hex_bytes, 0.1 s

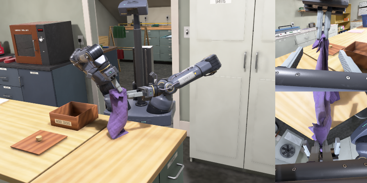R -117 430 1361, 49 87 -1, -32 19 93, 5. L -77 463 1367, -95 -1 -33, -32 18 93, 85. Base. Camera 671, -2 31 95, 100 6 0

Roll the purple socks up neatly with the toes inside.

7847FE845800800800FFF80080080080080080039E800800800
